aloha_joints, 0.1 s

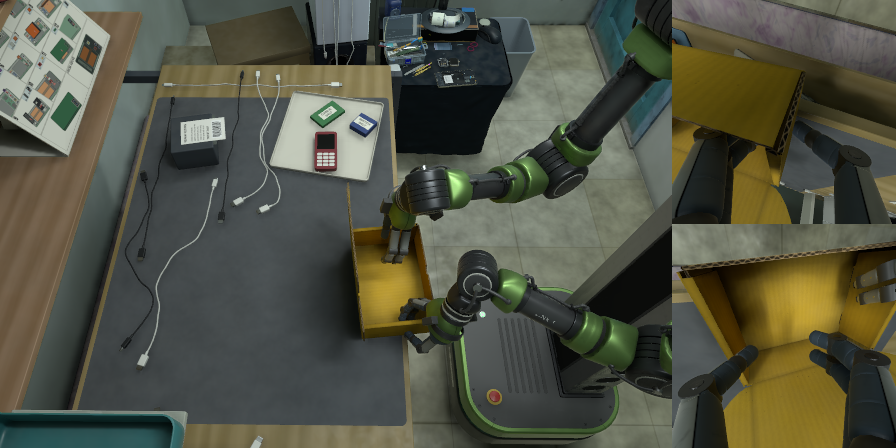R joints -25 10 105 -31 -111 -77, 523 -53 898, 21 25 -95, -10 97 24, 56, tips 0 -37 146, 12 36 147, -12 36 147. L joints -25 -8 111 -35 -95 -54, 480 110 833, 48 -19 -86, -6 97 -25, 19, tips 0 16 143, 12 -20 145, -12 -18 146. Torso joints 637. Base. Camera 623 476 1890, 1 -51 -86, -100 -1 -1
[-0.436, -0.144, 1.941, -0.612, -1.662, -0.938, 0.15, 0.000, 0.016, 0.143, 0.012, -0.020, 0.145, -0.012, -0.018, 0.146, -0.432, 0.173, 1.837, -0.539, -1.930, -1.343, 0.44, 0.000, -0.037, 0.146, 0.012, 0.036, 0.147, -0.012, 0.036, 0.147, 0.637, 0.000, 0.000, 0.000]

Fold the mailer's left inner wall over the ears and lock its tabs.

[-0.440, -0.141, 1.938, -0.617, -1.671, -0.941, 0.03, 0.000, 0.005, 0.139, 0.012, -0.011, 0.142, -0.012, -0.004, 0.141, -0.421, 0.163, 1.859, -0.531, -1.923, -1.357, 0.44, 0.000, -0.038, 0.146, 0.012, 0.036, 0.147, -0.012, 0.036, 0.146, 0.637, 0.000, 0.000, 0.000]
